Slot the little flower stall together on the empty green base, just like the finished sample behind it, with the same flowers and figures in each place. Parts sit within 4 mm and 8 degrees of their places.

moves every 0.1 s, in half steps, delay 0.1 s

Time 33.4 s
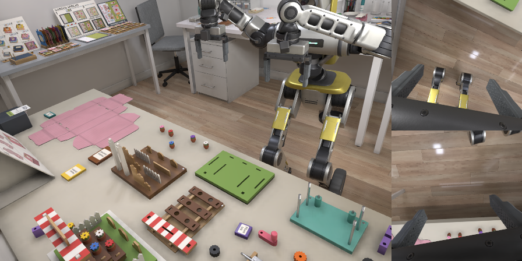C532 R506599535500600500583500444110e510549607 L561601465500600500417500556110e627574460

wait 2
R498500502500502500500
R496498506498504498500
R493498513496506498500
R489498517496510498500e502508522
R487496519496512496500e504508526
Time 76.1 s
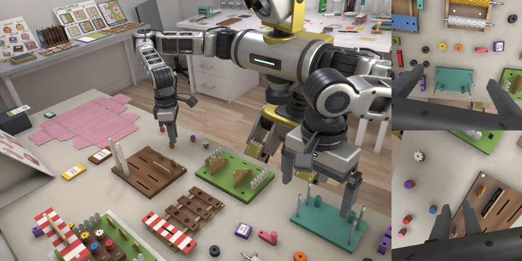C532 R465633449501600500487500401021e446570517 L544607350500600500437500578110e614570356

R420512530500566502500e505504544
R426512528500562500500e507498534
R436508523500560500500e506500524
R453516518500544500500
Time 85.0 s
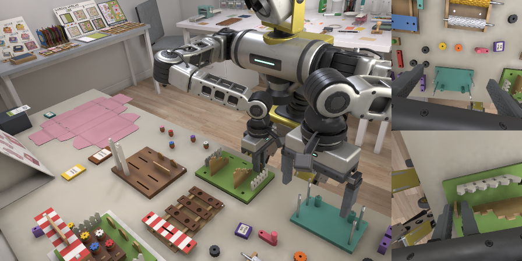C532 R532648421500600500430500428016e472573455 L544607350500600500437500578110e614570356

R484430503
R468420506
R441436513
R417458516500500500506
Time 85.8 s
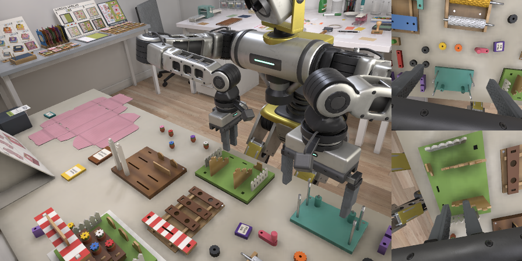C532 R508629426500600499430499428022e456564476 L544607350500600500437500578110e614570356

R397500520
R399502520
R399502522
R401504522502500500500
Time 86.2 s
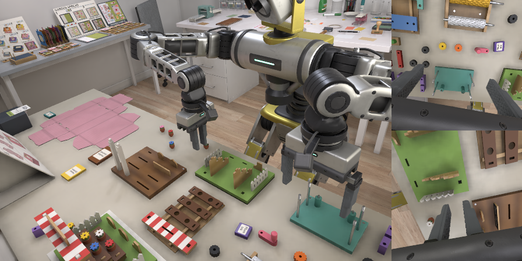C532 R486629431500600499430500428022e449566492 L544607350500600500437500578110e614570356

R413524517e490512547
R431546513
R460552507
R484546503
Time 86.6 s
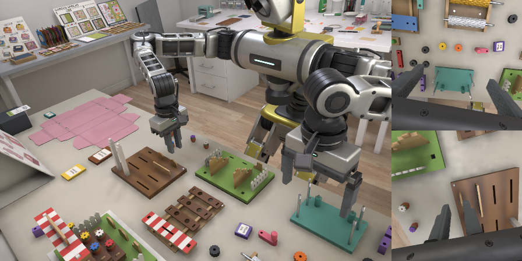C532 R467634435501600500431501428022e446569503 L544607350500600500437500578110e614570356

R496526500
hold
hold
hold
hold
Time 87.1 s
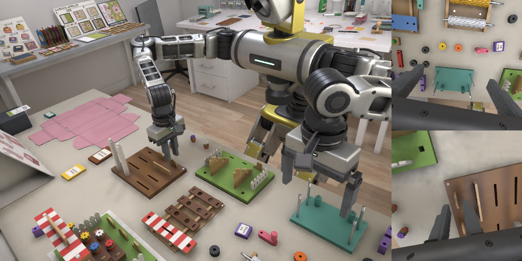C532 R465640435500600500430500428022e446572503 L544607350500600500437500578110e614570356

R502520500
R502538498
R500540498
R500530500
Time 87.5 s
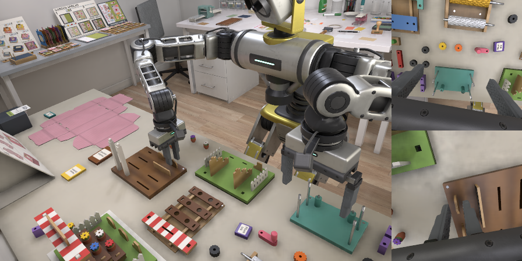C532 R465645435500600500431500428022e446574503 L544607350500600500437500578110e614570356

R502518502
R500506500
hold
hold
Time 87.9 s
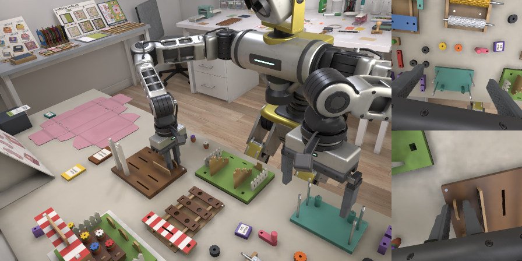C532 R465648435500600500430500428022e446577502 L544607350500600500437500578110e614570356

R500500500500500500478
hold
hold
hold
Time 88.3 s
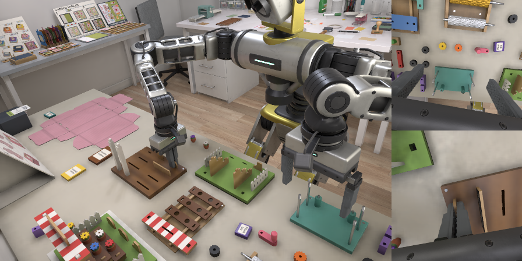C532 R465648435500600500430500428003e446577502 L544607350500600500437500578110e614570356

R500496500
R502476500
R504454500
R520434498
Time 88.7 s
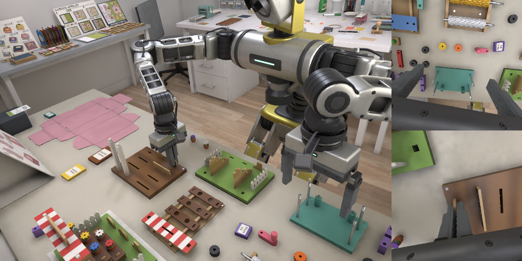C532 R466645435500600500431500428003e446576502 L544607350500600500437500578110e614570356

R540426497
R570444495e508464473
R590468493e511470459
R602484492
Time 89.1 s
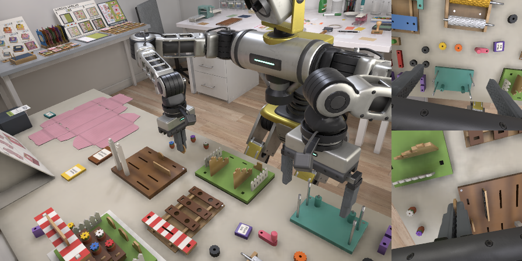C532 R477632434500600500430500428003e447568500 L544607350500600500437500578110e614570356

R604492492
R604496492
R604498492
R604500492
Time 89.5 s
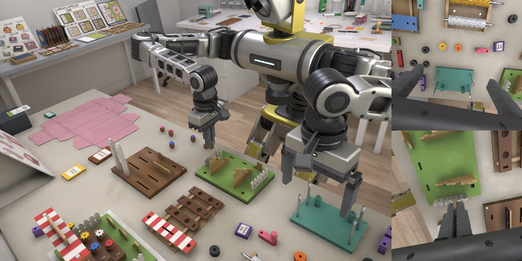C532 R499630432500600500430500428003e451565487 L544607350500600500437500578110e614570356

R600510492
R584534493
R562558497
R534560497
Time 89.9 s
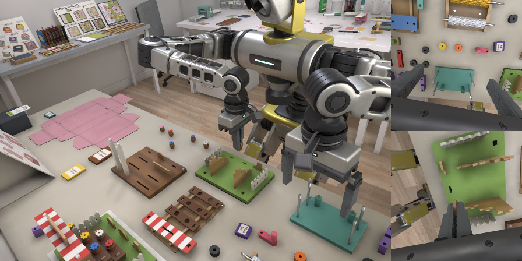C532 R519635431500600501430500428003e459566471 L545607350500600500437500578110e614570356

R514548499
R502532500
R498518500
hold
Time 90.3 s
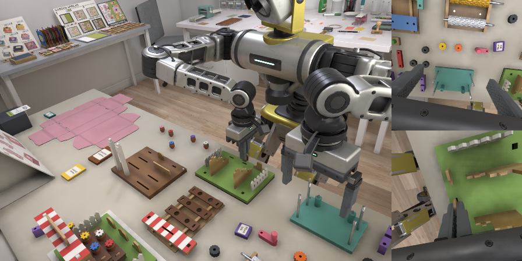C532 R522644431500600500430500428003e462572466 L544607350500600500437500578110e614570356

R500502500
hold
hold
R500504500
R500510500
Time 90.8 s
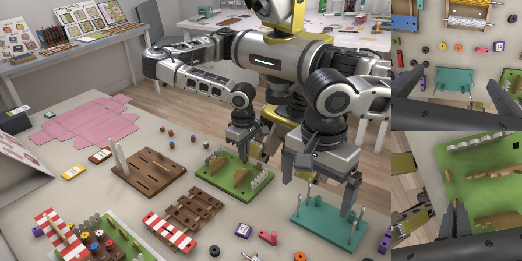C532 R522645431500600500430500428003e462572466 L544607350500600500437500578110e614570356

R500512500
R500510500
R500512500
R500512500
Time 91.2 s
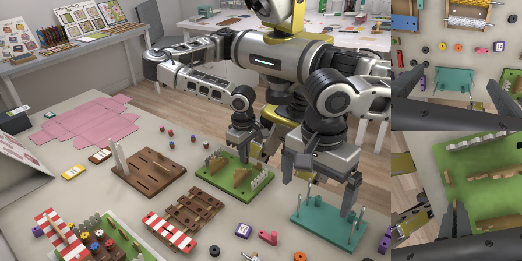C532 R522647431500600500430500428003e462574466 L545607350500600500437500578110e614570356

hold
hold
R500502500500500500514
R500502500500500500513
hold
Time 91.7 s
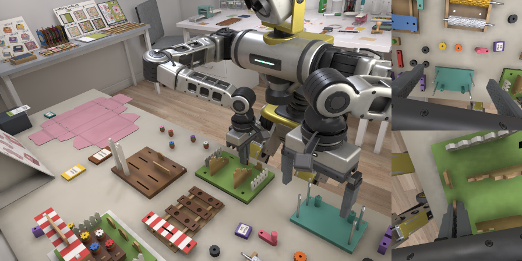C532 R522649431500600500430500428014e462574465 L544607350500600500437500578110e614570356

hold
R500496500
R498476500e498478504
R494454502
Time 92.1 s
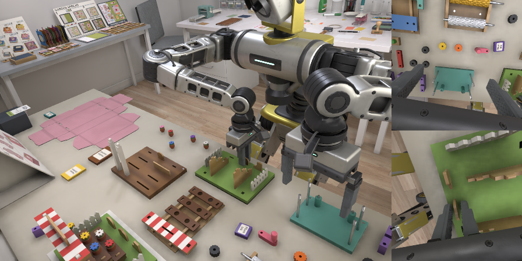C532 R522648431500600500430500428016e462574465 L544607350500600500437500578110e614570356

R478438506
R457432509
R433450515
R413474519500500500506
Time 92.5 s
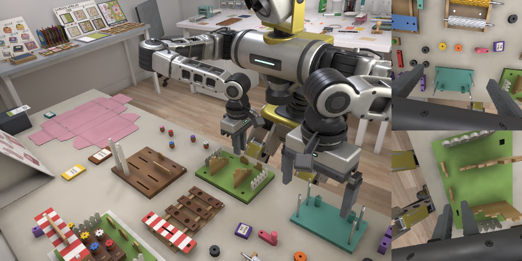C532 R517636432500600500430500428016e459566471 L544607350500600500437500578110e614570356

R403490522
R402498524
R402500524
R402500524
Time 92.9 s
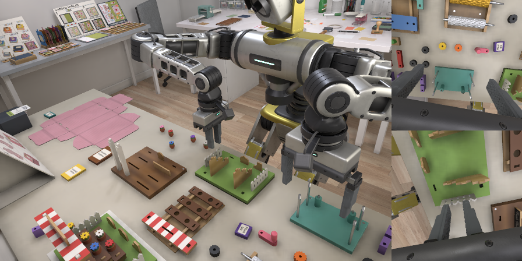C532 R497633436500600500430500428022e450566490 L544607350500600500437500578110e614570356

R401500522
R401500522
R402500524e495502565
R402502524e498502556
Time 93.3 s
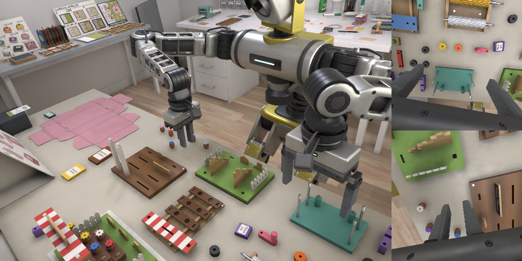C532 R476632441500600500430500428022e446568507 L544607350500600500437500578110e614570356

R409512519e499508542
R423526516
R453536512
R480536506
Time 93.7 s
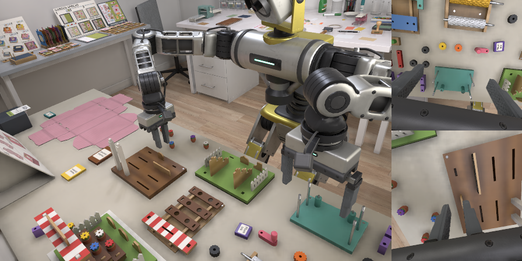C532 R456635446501600500430500428022e446570517 L544607350500600500437500578110e614570356

R496524500
hold
hold
hold
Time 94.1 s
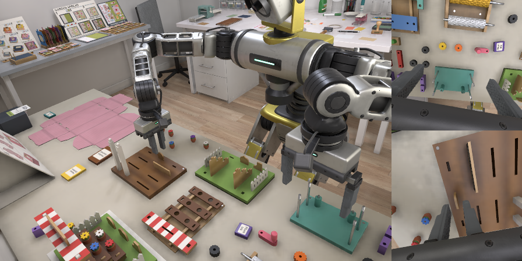C532 R454640446500600500430500428022e446572517 L545607350500600500437500578110e614570356

hold
R500518500
R500536500
R500538500
R500528500
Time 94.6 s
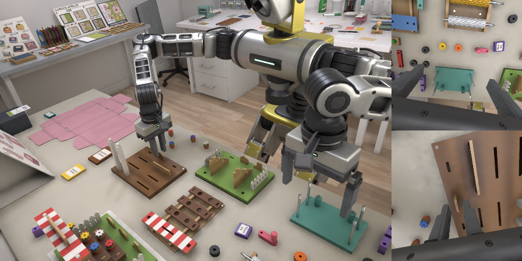C532 R454644446500600500430500428022e446574516 L544607350500600500437500578110e614570356

R500516502
hold
hold
R500500500500500500478
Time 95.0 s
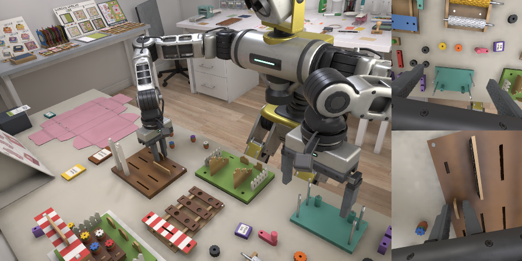C532 R454648447500600500430500428022e445576516 L544607350500600500437500578110e614570356

hold
hold
hold
R502496500
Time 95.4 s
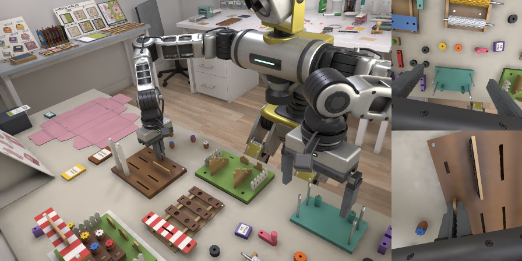C532 R454648447500600500430500428003e445576516 L544607350500600500437500578110e614570356

R502476500
R506454500
R528438496
R552436492
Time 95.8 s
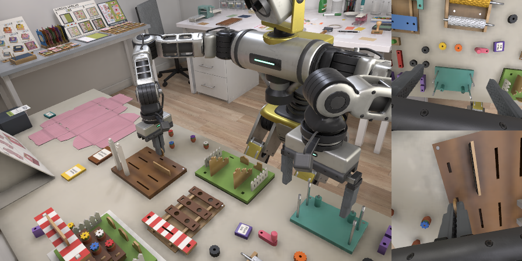C532 R455641446500600500430500428003e446574517 L544607350500600500437500578110e614570356

R577454490e502470476
R596476491e501476466
R604488490e502486452
R603490488e505486441
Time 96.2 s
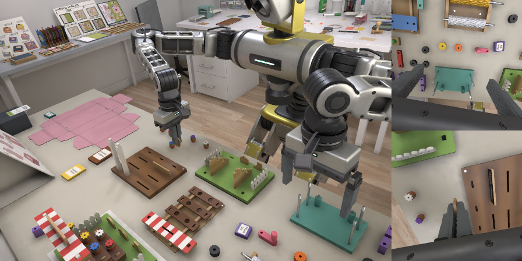C532 R473633444499600500430500428003e446568512 L545607350500600500437500578110e614570356

R603490488
R603490488
R603494488
R601504488
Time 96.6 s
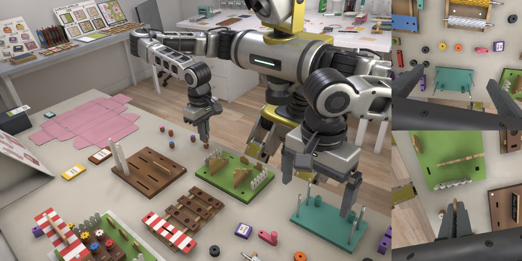C532 R495631442499600500430500428003e448565498 L544607350500600500437500578110e614570356

R586530491
R564554493
R536558495
R514548497
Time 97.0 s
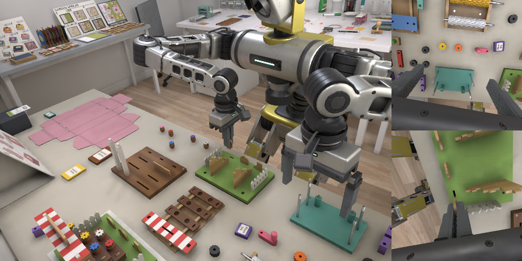C532 R512639440500600500431500428003e453567480 L544607350500600500437500578110e614570356

R502532500
R500518500
hold
hold
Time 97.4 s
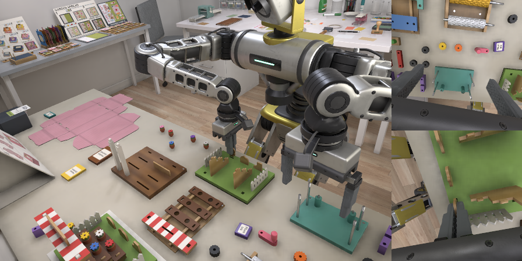C532 R513645440500600500430500428003e454572478 L544607350500600500437500578110e614570356

hold
R498502502
R498504502
R498506502
R500508500
R500510500
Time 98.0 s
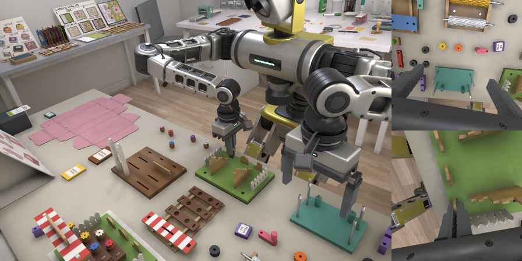C532 R513645440500600500430500428003e454572478 L544607350500600500437500578110e614570356

R500510500
R500510500
R500510500
R500506500
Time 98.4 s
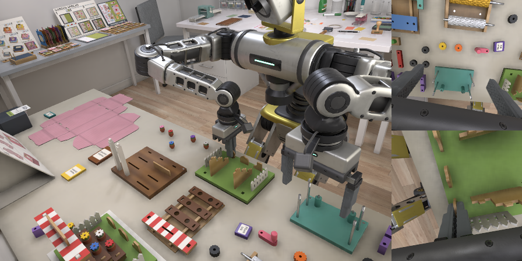C532 R513648440500600500430500428003e454574477 L544607350500600500437500578110e614570356

hold
R500502500
hold
R500502500500500500515
R500502500500500500513
hold
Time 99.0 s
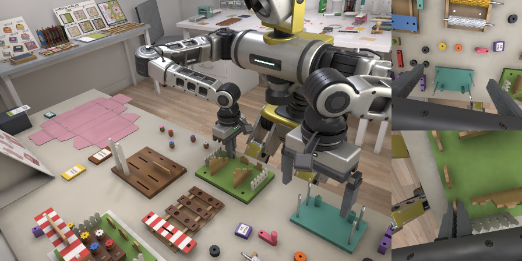C532 R513648440500600500430500428011e454574477 L544607350500600500437500578110e614570356

hold
R500496500e500492500
R500476500e498478504
R500454498
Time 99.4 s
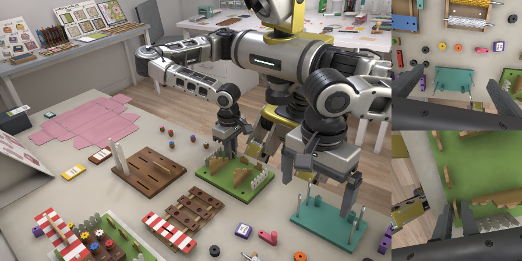C532 R513648440500600500430500428016e454574477 L544607350500600500437500578110e614570356

R498430494
R491416487
R479426464
R467446438500500500519
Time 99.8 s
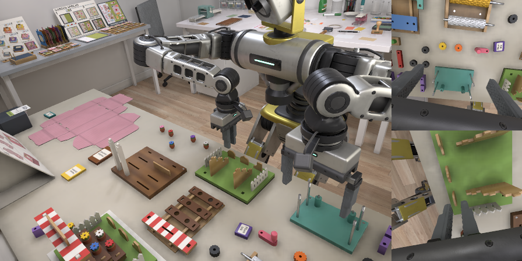C532 R512634439500600500430500428016e454565480 L544607350500600500437500578110e614570356

R458474421
R453496413
R451508412
R451512410
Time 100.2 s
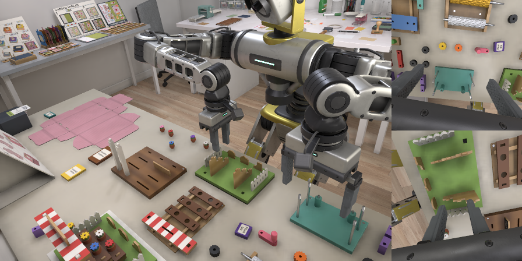C532 R503627423500600500430500428035e456564477 L545607350500600500437500578110e614570356

R453520411
R455532417
R465552435
R474568454
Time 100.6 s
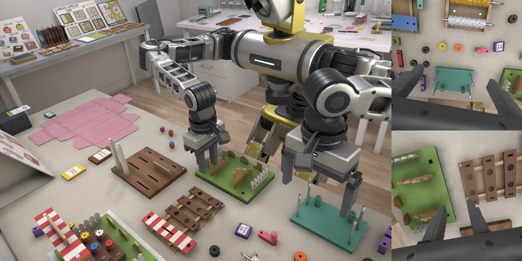C532 R493631404500600500430501428035e461569468 L544607350500600500437500578110e614570356

R486566475
R495552492
R500528500
R500510500
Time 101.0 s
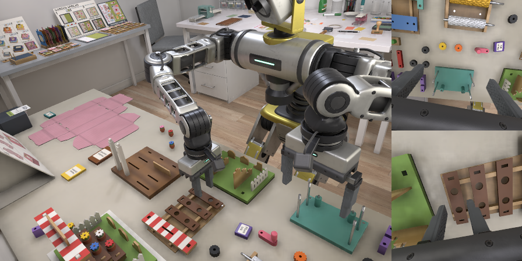C532 R490644398500600500430500428035e463576464 L544607350500600500437500578110e614570356

hold
hold
R500514500
R502526498
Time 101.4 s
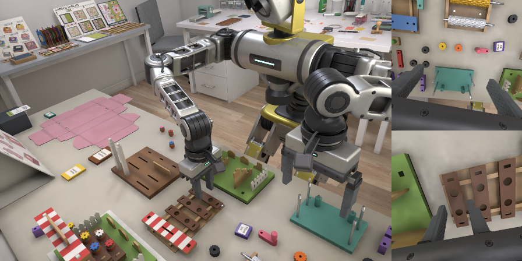C532 R490645398500600500430500428035e463577464 L544607350500600500437500578110e614570356

R502528498
R500520498
R500512500
hold
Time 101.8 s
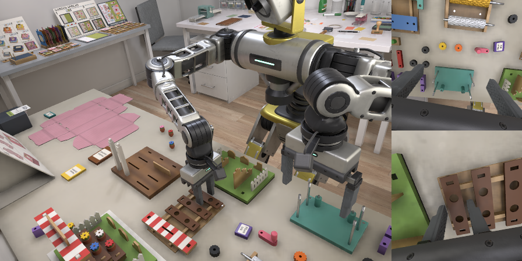C532 R490650397500600500430500428035e464580463 L544607350500600500437500578110e614570356

hold
R500500500500500500465
hold
hold
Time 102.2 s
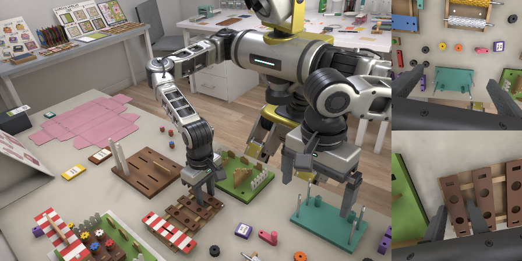C532 R490651397500600500430500428025e464580463 L544607350500600500437500578110e614570356

hold
R500496500
R500478500e498482500
R500454502e498468502
R502432506
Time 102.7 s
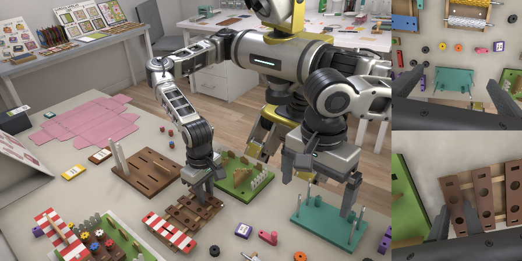C532 R490649397500600500430500428025e464579463 L544607350500600500437500578110e614570356

R511420511
R528422528
R546438547
R557462560
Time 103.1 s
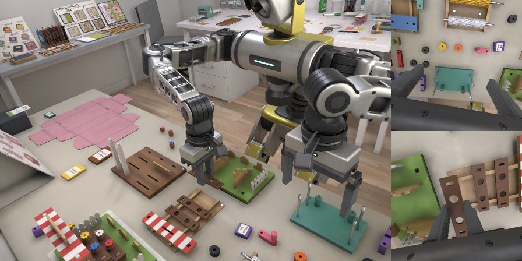C532 R493633401500600499430499428025e462569466 L544607350500600500437500578110e614570356

R565482567
R568500569
R565514567
R554540554
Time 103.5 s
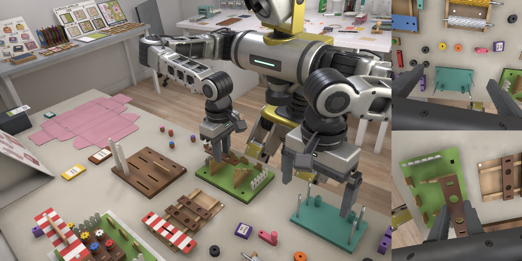C532 R506628415499600499430499428025e460565470 L544607350500600500437500578110e614570356

R539560539
R520560521
R507546508
R502530502
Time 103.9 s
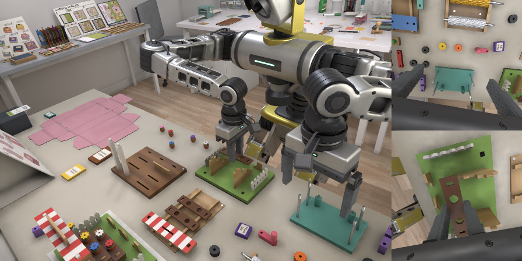C532 R515639423500600500430500428025e460569468 L544607350500600500437500578110e614570356

R500516500
R500506500
hold
hold
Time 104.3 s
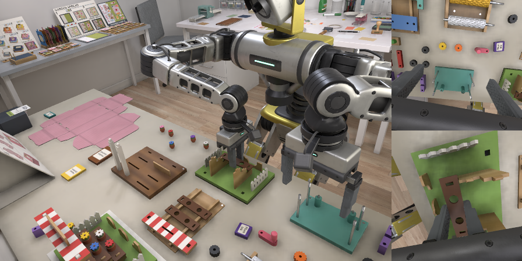C532 R515643424500600500430500428025e460571468 L544607350500600500437500578110e614570356

R500504500
R500508500
R500510500
R500510500
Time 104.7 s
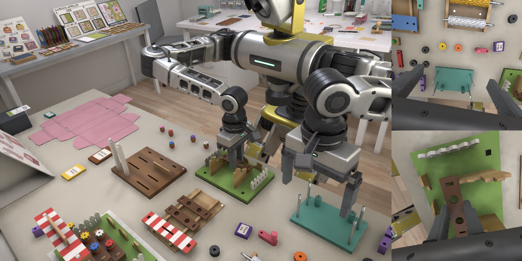C532 R515644424500600500430500428025e460572468 L544607350500600500437500578110e614570356

R500510500
R500510500
hold
hold
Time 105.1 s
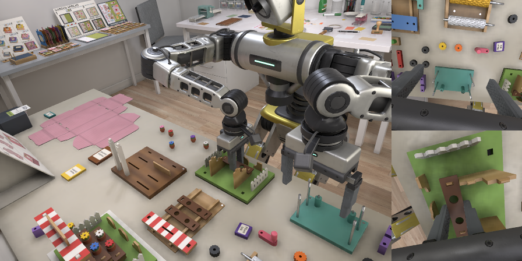C532 R515646424500600500430500428025e460573467 L544607350500600500437500578110e614570356

R500502500500500500514
R500502500500500500510
hold
hold
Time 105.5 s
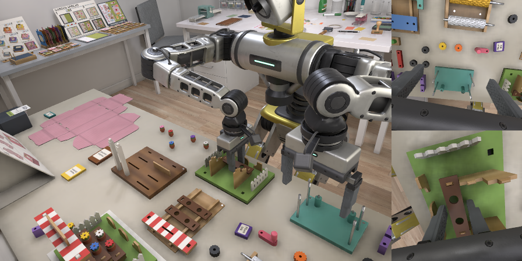C532 R515646424500600500430500428035e460573467 L544607350500600500437500578110e614570356

R500496500
R498474496
R489454489
R465456465
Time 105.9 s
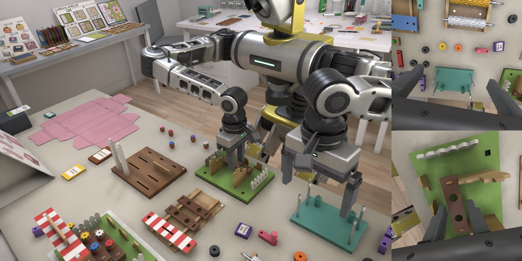C532 R515643423500600500430500428035e460572467 L544607350500600500437500578110e614570356

R441470440
R428486427e502494498
R424496422
R424500420
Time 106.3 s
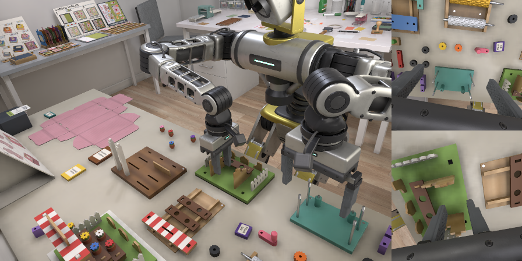C532 R502637410500600500430500428035e460569468 L544607350500600500437500578110e614570356

R424504422
R426510426
R435520433
R459536457
